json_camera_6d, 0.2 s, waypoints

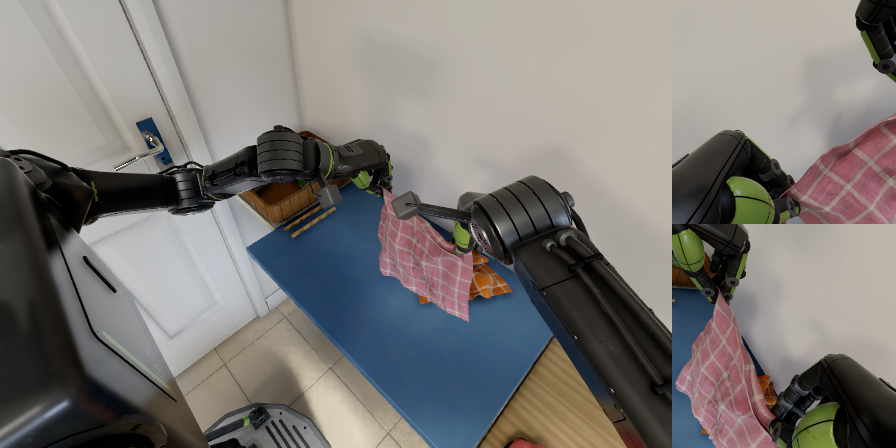R 194 36 515, 7 62 78, 28 -76 58, 0, tips 17 44 121, 21 57 125, 4 54 125, -12 51 121, -28 53 109. L 88 -66 626, 42 46 78, -77 63 4, 0, tips 15 -41 125, 22 -52 126, 4 -48 126, -12 -47 122, -28 -49 109. Base. Camera 669, -4 -69 -72
{"right": {"position": [0.194, 0.036, 0.515], "rotation": [-0.956, -0.180, 0.231, 0.284, -0.761, 0.583], "gripper": 0.000, "thumb": [0.017, 0.044, 0.121], "index": [0.021, 0.057, 0.125], "middle": [0.004, 0.054, 0.125], "ring": [-0.012, 0.051, 0.121], "little": [-0.028, 0.053, 0.109]}, "left": {"position": [0.088, -0.066, 0.626], "rotation": [0.473, 0.623, -0.623, -0.774, 0.631, 0.043], "gripper": 0.000, "thumb": [0.015, -0.041, 0.125], "index": [0.022, -0.052, 0.126], "middle": [0.004, -0.048, 0.126], "ring": [-0.012, -0.047, 0.122], "little": [-0.028, -0.049, 0.109]}, "base": [0.000, 0.000, 0.000]}

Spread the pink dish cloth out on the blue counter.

{"right": {"position": [0.187, 0.006, 0.515], "rotation": [-0.961, -0.166, 0.221, 0.266, -0.771, 0.578], "gripper": 0.000, "thumb": [0.017, 0.056, 0.116], "index": [0.020, 0.046, 0.121], "middle": [0.004, 0.051, 0.123], "ring": [-0.012, 0.051, 0.121], "little": [-0.028, 0.054, 0.109]}, "left": {"position": [0.076, -0.093, 0.624], "rotation": [0.495, 0.616, -0.613, -0.770, 0.637, 0.018], "gripper": 0.000, "thumb": [0.018, -0.065, 0.115], "index": [0.020, -0.037, 0.120], "middle": [0.005, -0.040, 0.122], "ring": [-0.012, -0.046, 0.122], "little": [-0.028, -0.049, 0.109]}, "base": [0.000, 0.000, 0.000]}
